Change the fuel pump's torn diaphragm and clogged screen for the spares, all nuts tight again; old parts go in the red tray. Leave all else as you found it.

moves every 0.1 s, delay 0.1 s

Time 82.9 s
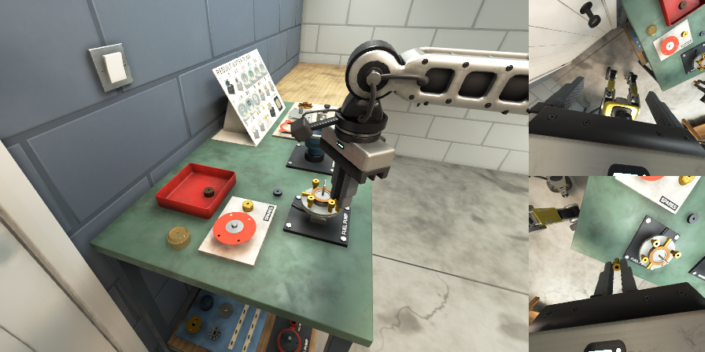C536 R537576328500600500475500597014e606524304 L438506289500600500590500543110e419473223 E475536

R491510466500554500500e500499500
R492519468499550500500e499501502
R494531478499535500500e498504504
R497540488500519500500
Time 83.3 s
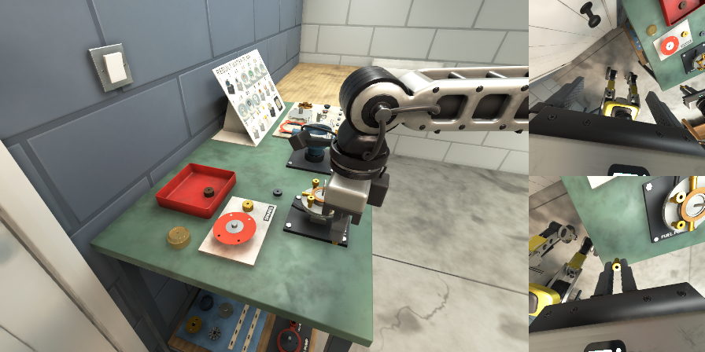C536 R534583314500600500548500588014e605524305 L438506289500600500591500543110e419473223 E475536

R499543496500508500500
R500542499
R500538500
R500533500
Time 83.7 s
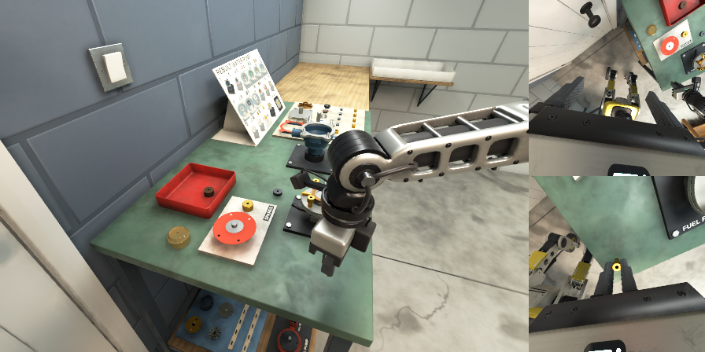C536 R533601312501600500557500582014e603528307 L438506289500600500591500543110e419473222 E475536

R500524500
R500516500
R500511500
R500508500
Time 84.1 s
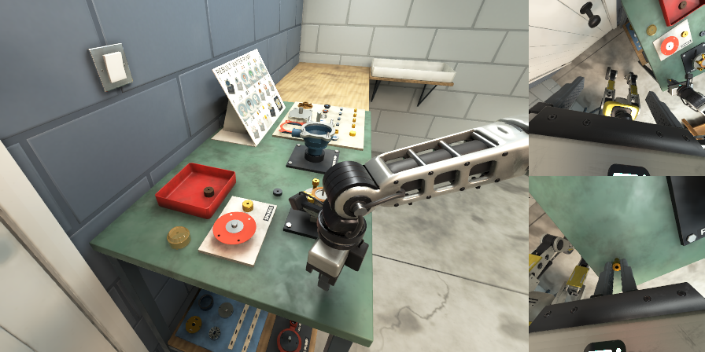C536 R533611312500600500557500582014e601532310 L438506289500600500591500543110e419473223 E475536

R500505501
R500502500500500501512
R500501500
R500501500500500500500e502505499
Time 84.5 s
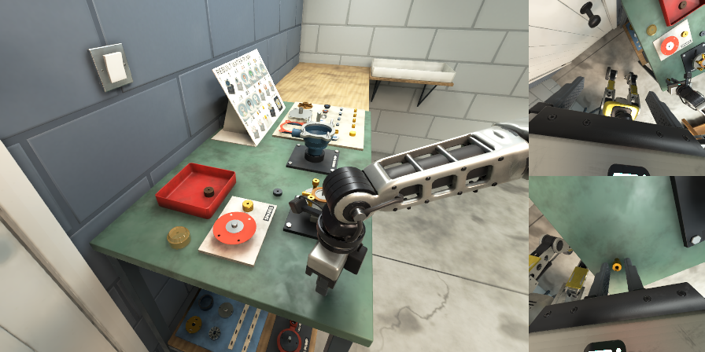C536 R533613312500600500557500582026e601532310 L438506289500600500591500543110e419473223 E475536

Re500504500
hold
hold
hold
